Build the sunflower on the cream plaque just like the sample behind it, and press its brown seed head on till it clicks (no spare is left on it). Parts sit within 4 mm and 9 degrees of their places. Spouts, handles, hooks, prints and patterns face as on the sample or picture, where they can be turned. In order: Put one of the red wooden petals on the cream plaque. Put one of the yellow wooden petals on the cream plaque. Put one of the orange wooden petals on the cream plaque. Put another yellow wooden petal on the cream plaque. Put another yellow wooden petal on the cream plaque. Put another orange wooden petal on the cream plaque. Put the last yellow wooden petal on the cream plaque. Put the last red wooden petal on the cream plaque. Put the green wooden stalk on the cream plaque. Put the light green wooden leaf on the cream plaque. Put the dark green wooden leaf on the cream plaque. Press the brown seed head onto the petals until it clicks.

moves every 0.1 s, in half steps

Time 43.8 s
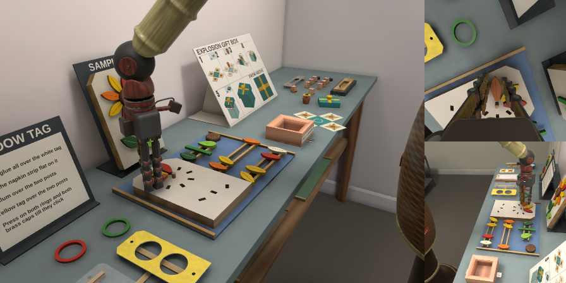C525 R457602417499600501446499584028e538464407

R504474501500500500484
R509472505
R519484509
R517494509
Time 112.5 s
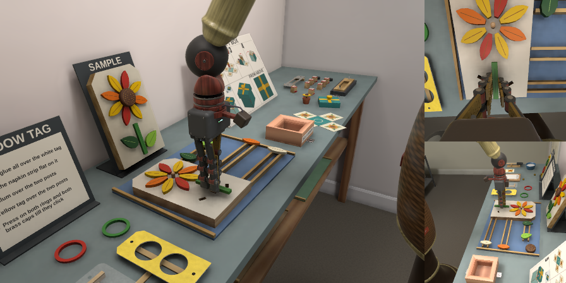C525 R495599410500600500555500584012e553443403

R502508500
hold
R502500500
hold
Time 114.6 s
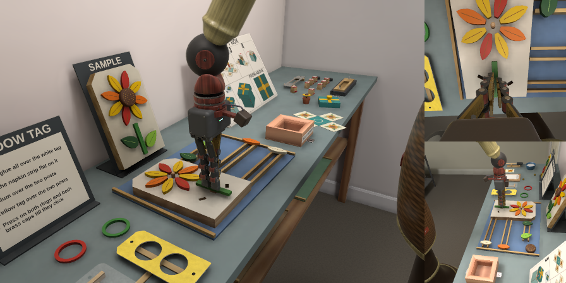C525 R495599410500600500555500584005e553443403

R502516500
R504520501
R504516501
hold
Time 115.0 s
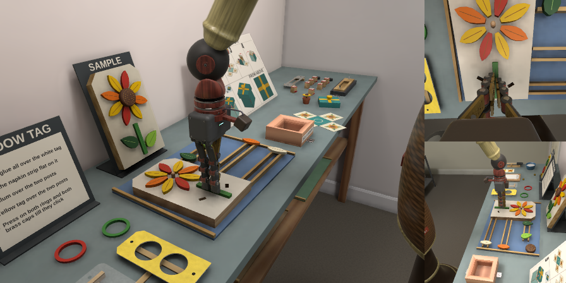C525 R495601410500600500555500584002e552444404

hold
R504494501
R503476505500500500536
R502460525
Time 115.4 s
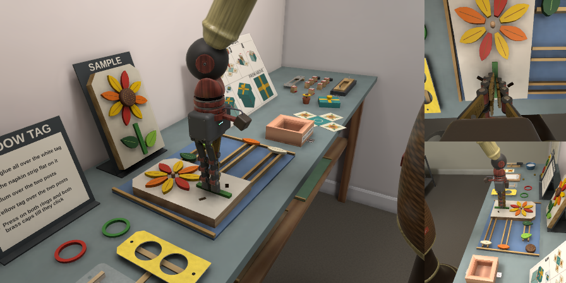C525 R495600410500600500555500584004e553443404

R501454551500498500500
R499464589500498500500
R497474619500498500500
R496486635500498500500
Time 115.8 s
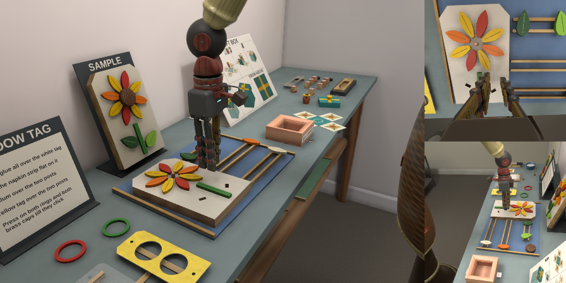C525 R494593427500600500554500584027e556440413

R494492637
R495498635502498500500
R495504633502498500500
R495512633502498500500
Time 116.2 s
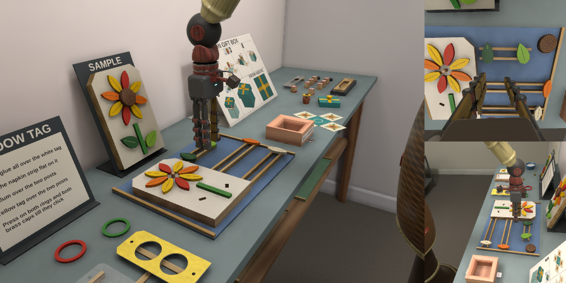C525 R492592452500600499553501585042e557445429

R496518627502498500500
R499526591502498500500
R500524553
R501514518
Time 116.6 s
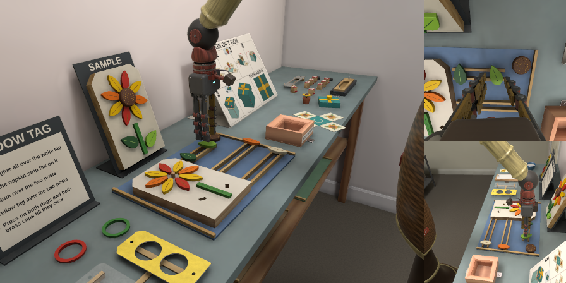C525 R491598476501600499552500586042e557454441

hold
hold
hold
R502506500500498500500
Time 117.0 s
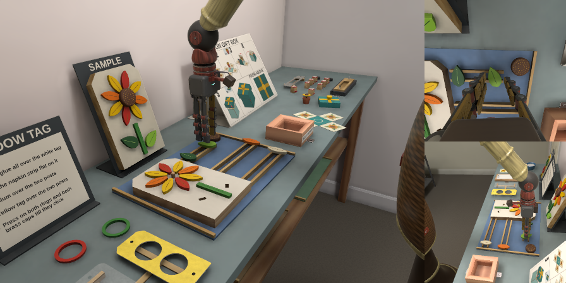C525 R491599476500600500552500586042e556454441

R500516500
R502522500500498500500
R502520500500498502483
R502512500
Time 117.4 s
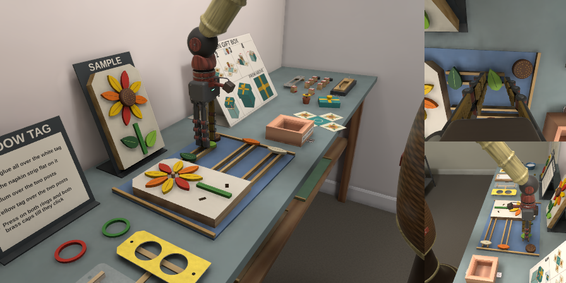C525 R491603477500600500550500587042e555458442

R504506499
hold
hold
hold
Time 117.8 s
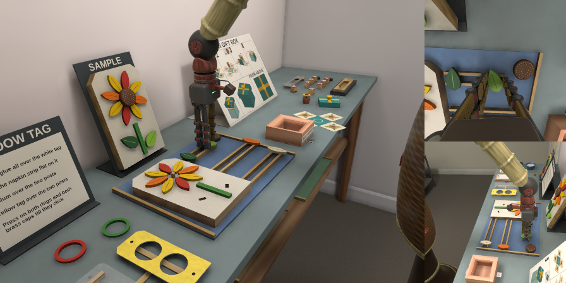C525 R491604476500600500550500587034e555458442

R502498500
hold
hold
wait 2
R502482500
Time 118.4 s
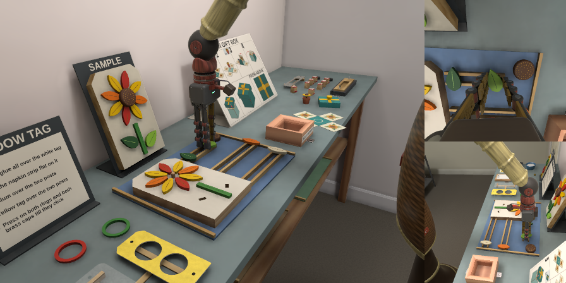C525 R491604477500600500550500587033e555459442

R502466498500502500500
R503448490500510500500
R508442475500522500500
R514442445500542500500
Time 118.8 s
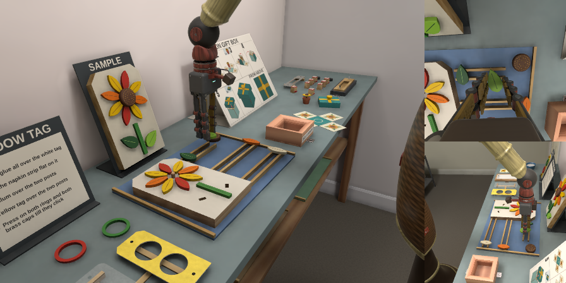C525 R491596474500600500557500582033e557451439

R520448416500558500500
R525462399500564498500
R526476391500564498500
R526490389500564500500
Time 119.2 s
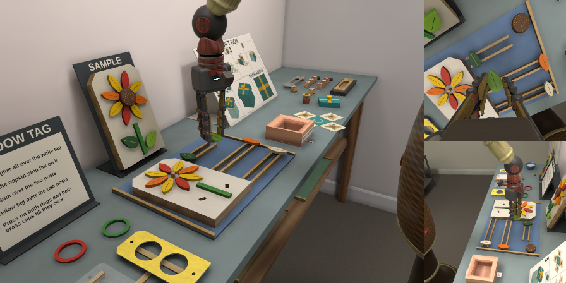C525 R496588454500600501586500550033e560440427

R524498390498564500500
R526508391498564500500
R526514391498566500500
R525524395500568500500
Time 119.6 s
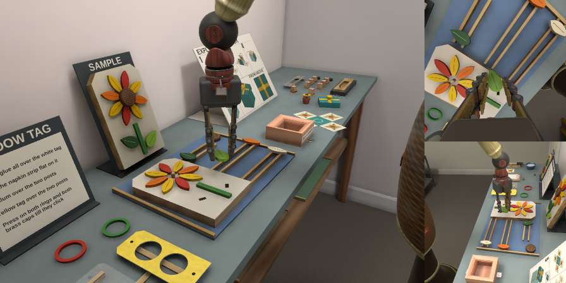C525 R501591428500600501600500499033e561436415

R522530404500566500500
R518534434498550500500
R511528465498530502500
R505514491498514502500
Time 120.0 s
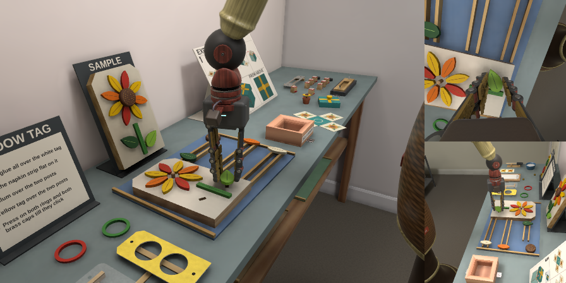C525 R504598416500600500595500469033e558439407

hold
R502494500
hold
hold
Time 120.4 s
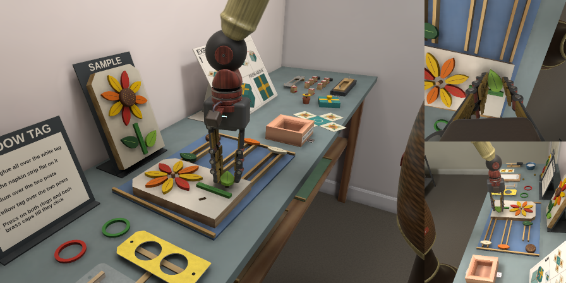C525 R504598416500600500595500468033e558439407

hold
R500502500500498500500
R500506500500496500500
R502510500500496500500
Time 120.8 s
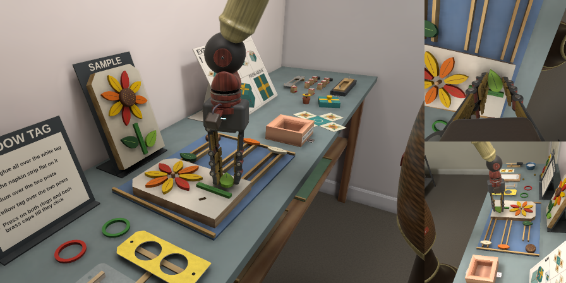C525 R503599415500600500595500469033e557440407

R504510501
R504506501
hold
hold
R502498500500500500510
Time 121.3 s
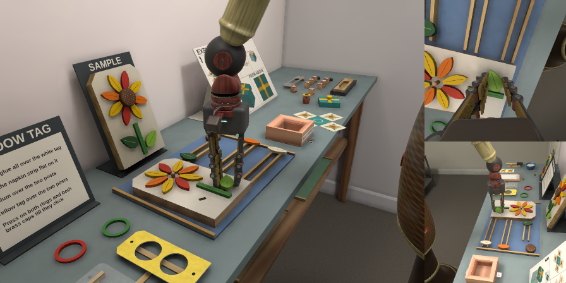C525 R503600416500600500595500470033e557441407

hold
R502498500500500502506
hold
hold
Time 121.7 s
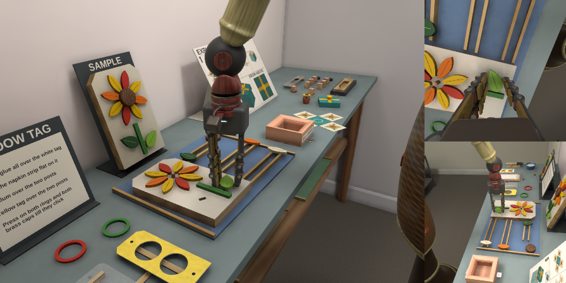C525 R503601416500600500595500470037e557441407

hold
R504488501
R504476501
R502472500500500500481
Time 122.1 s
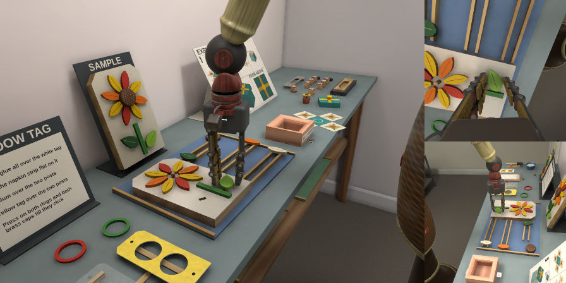C525 R503599416500600500595500470039e558440407

R502480500
hold
hold
R502502500
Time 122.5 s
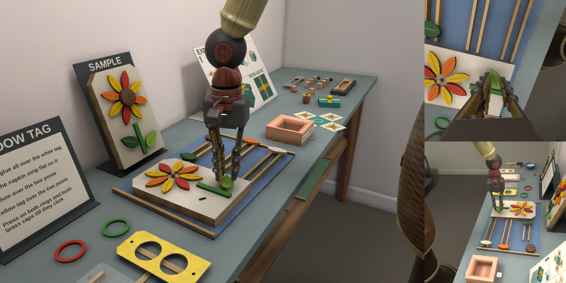C525 R503597416500600500595500470020e558438407

R502508500
R504512501
R504512501
R502512500
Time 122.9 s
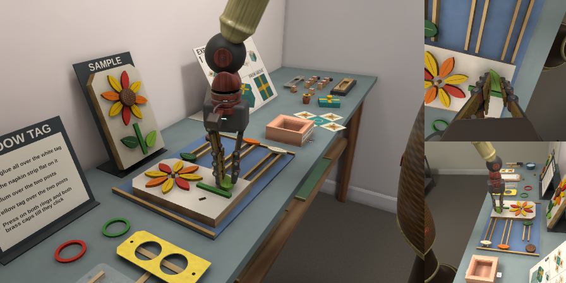C525 R503599416500600500595500470020e557440407

R502518500
R502518500
R504516499
hold
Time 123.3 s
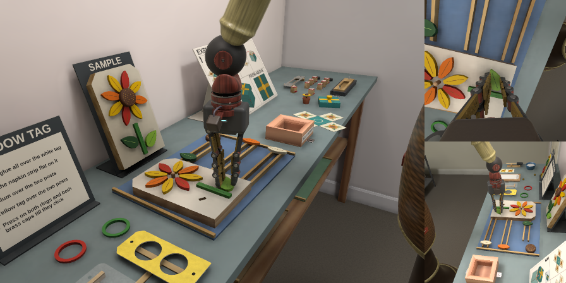C525 R503600416500600500595500470020e556441407

hold
R504500499
R504482503500498500519
R496466514500488500500
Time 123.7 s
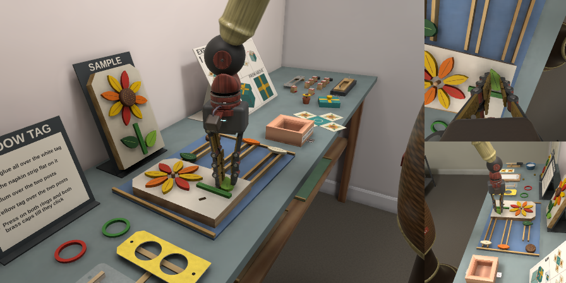C525 R503600416500600500596500471020e557441407

R485458530500474500500
R470462556500460500500
R454472580500452500500
R442484593500448500500
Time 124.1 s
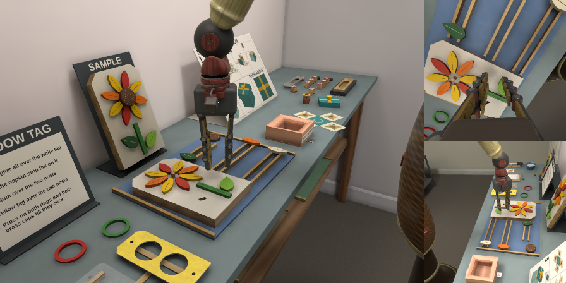C525 R496593427500600500600500496036e558439413

R442494595500448500500
R444498593500448502500
R446502591500448502500
R447510589502448502500
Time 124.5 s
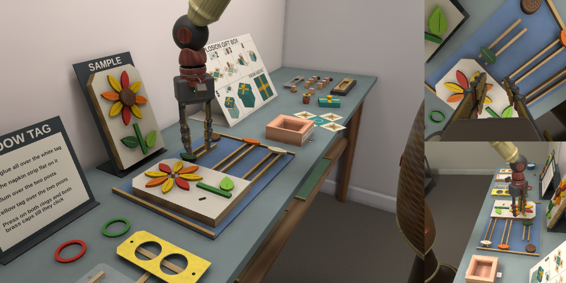C525 R485593444500600499596500529039e553448424

R449520584502448502500
R465526560502460502500
R483524532502474500500
R497512510
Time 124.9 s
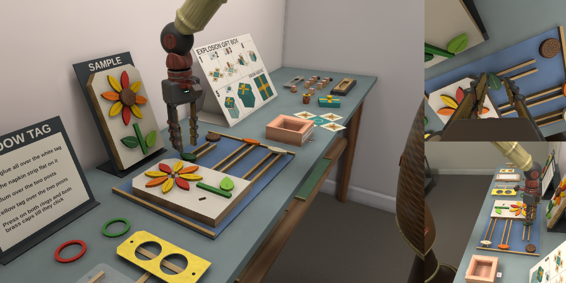C525 R476598460501600500580500560039e549459431

R502500500502496502500
hold
hold
R500504500
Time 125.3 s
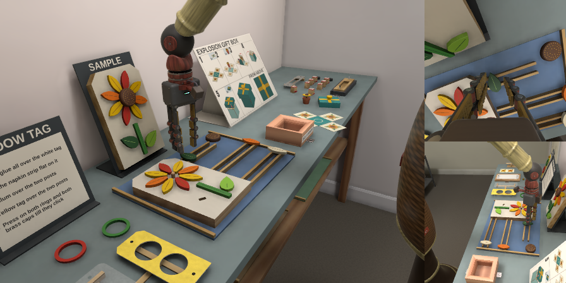C525 R476599460500600500579500561039e549459431

R500514498
R502520498
R504520499
R506514499
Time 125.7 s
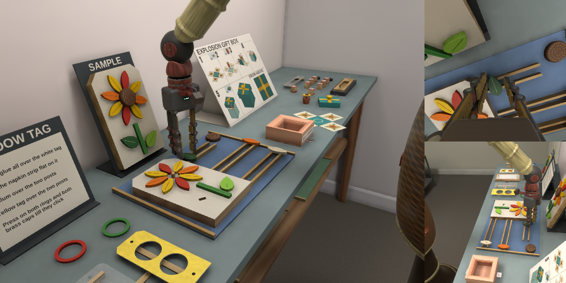C525 R475603460500600500579500561039e548462431

R507506497
R511500492
R516498488
R513496492
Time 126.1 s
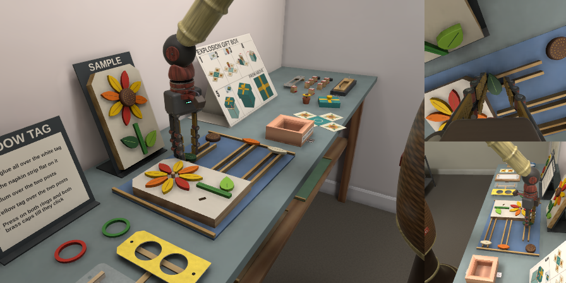C525 R477605459500600500579500561039e548462430

hold
hold
R502496500500500500485
Re485508506
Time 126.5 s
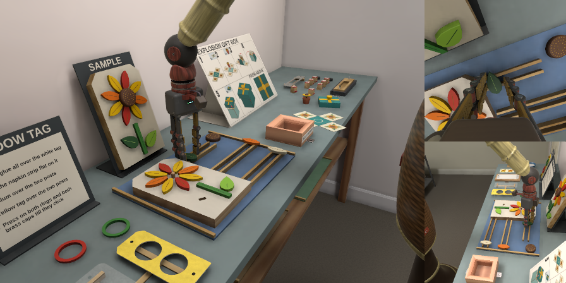C525 R477604458500600500579500561039e548461430

hold
hold
hold
hold
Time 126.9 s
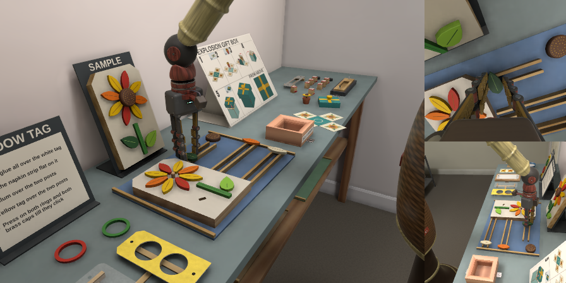C525 R477604458500600500579500561034e548461430

hold
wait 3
R502482500
R502466498500498500500
R506446489500490500500
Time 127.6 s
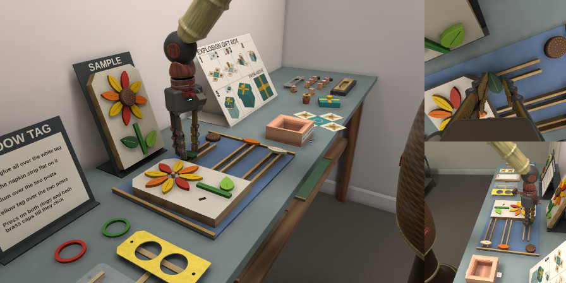C525 R477601458500600501579500561034e549459430

R510440473498480500500
R513438439498462500500
R520446406500448498500
R523464384500440500500
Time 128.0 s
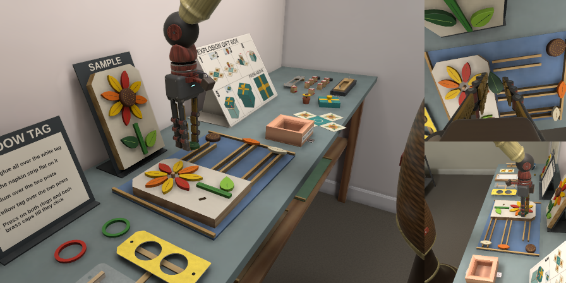C525 R479591449500600500565500576034e552447422

R524482378498440500500
R526500378498440498500
R524510380498440498500
R523524382498440500500
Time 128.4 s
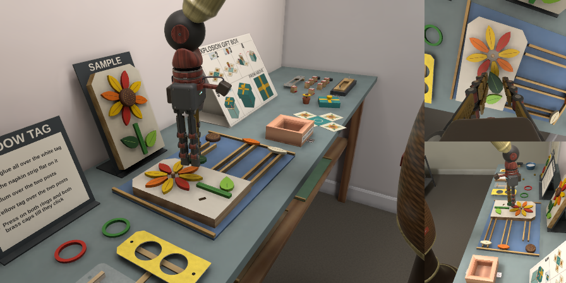C525 R484589420500600501521499598034e554441408

R524536392498442500500
R517536426498454502500
R512530461498472502500
R506516487498488500500
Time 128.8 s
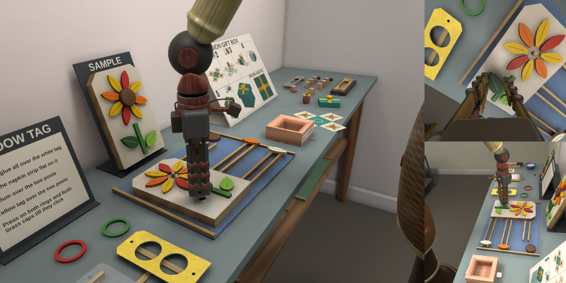C525 R487596404500600501490499599034e552444399

hold
hold
hold
R504498499500504502500
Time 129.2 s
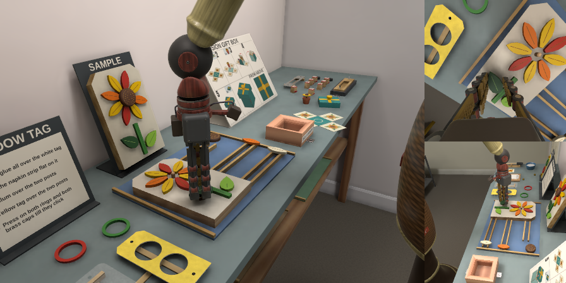C525 R487598403500600500487500599034e551445399

R504502499500508502500
Re484510502
R502502500
R502506500500502500500
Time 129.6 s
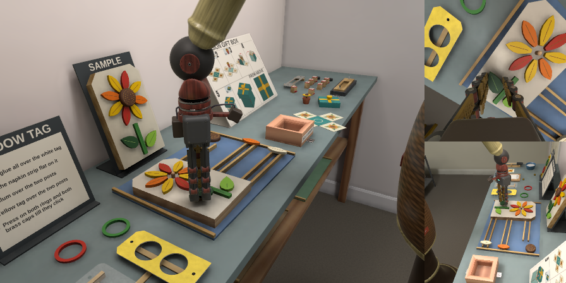C525 R487599403500600500490500600034e551445399

R504510501
hold
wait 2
R502498500500500500510
hold
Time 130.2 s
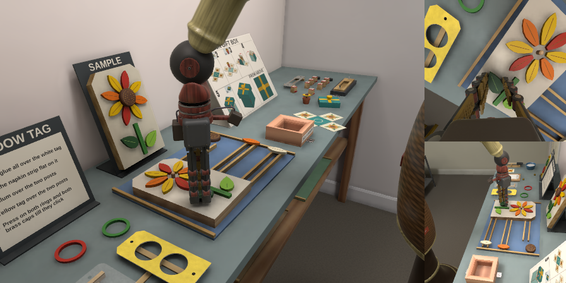C525 R488600403500600500491500600034e550446399

R502498500500500500505
hold
hold
hold
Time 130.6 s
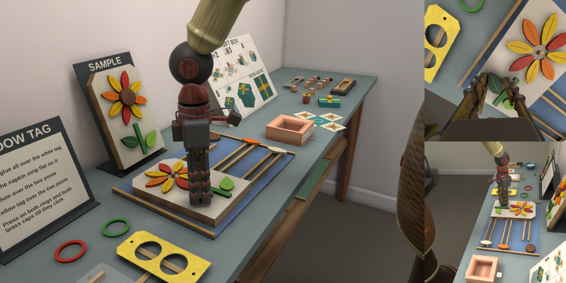C525 R487601403500600500491500600039e550447399

R502486498
R502474498
R504472501500500502481
R510482501
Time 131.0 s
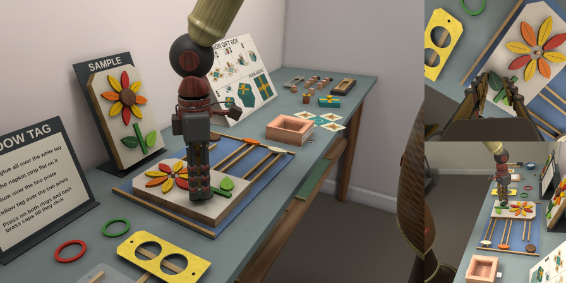C525 R488597403499600500491500600032e551444399

R510492501
R506496501
R504500501
R504508501
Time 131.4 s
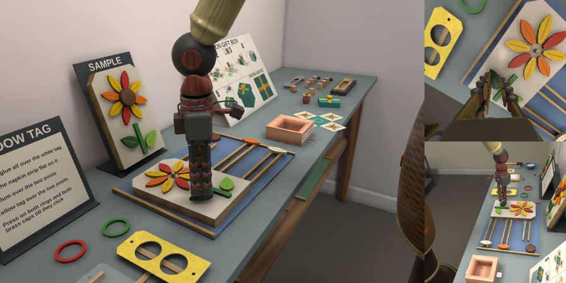C525 R488597403499600500491500600020e552443399

R504512501
R502512500
R502512500
R502518498
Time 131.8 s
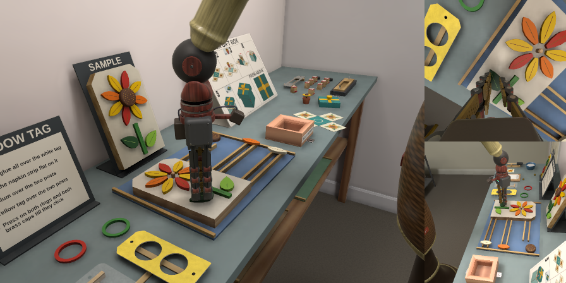C525 R488600403500600500491500600020e550446399

R502518498
hold
hold
R504498501
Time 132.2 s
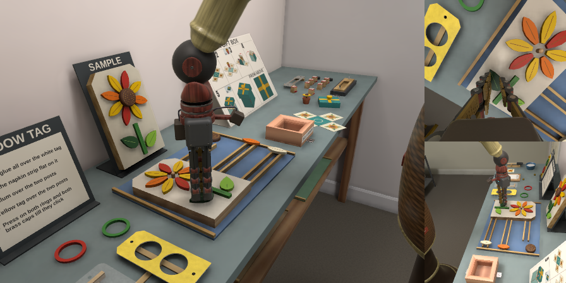C525 R488600403500600500491500600020e550446399

R504482503500498500540
R505468523500490500500
R509458550500480500500
R514464587500472500500
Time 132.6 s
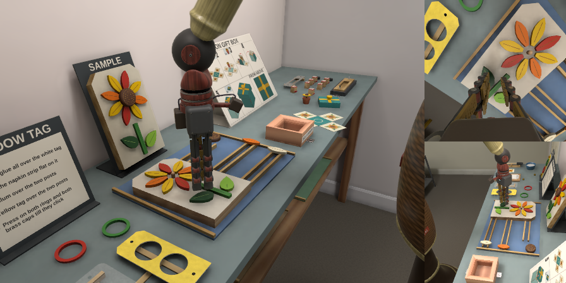C525 R489595410500600500481500598030e552442402

R514474613500468500500
R510482627500468500500
R510488629500468500500
R511492629500468500500
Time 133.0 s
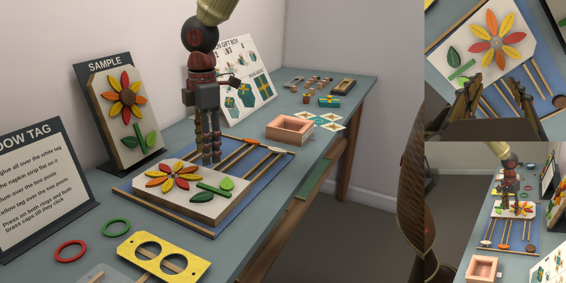C525 R491592437500600499459501591060e555442417

R512494627502468500500
R512496627502470500500
R512500627502470500500
R511504629502468502500
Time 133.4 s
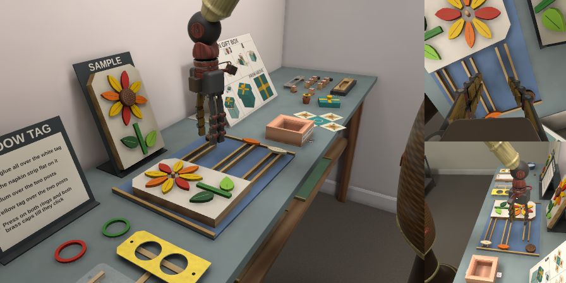C525 R493592460500600499441501581060e558445432

R511508629502468502500
R512514627502466500500
R511518619502466500500
R510522586502472500500
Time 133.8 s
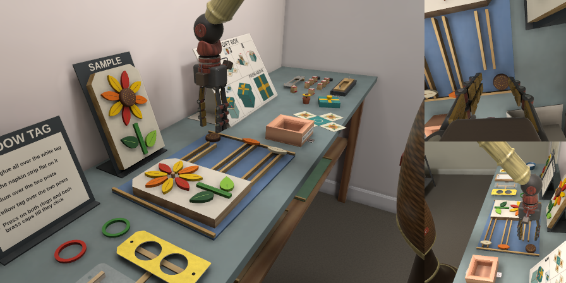C525 R495596490500600499422500562060e559454446

R507520550502482500500
R503512519502490500500
hold
hold
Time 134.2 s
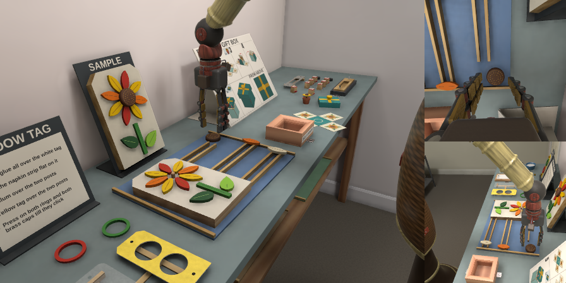C525 R495599494500600500418500557060e559458450

hold
R502510500
R502522502500502500500
R502532500
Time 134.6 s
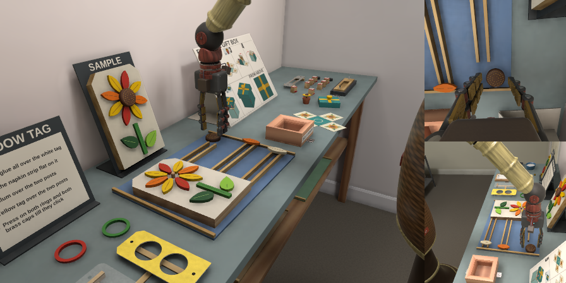C525 R495602494500600500418500558060e559460451

R502530500500500502480
R504522499
R504512499
hold
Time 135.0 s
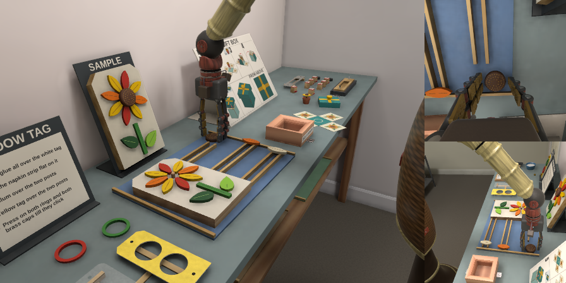C525 R495607494500600500418500557059e558464452

R502498500
hold
hold
hold
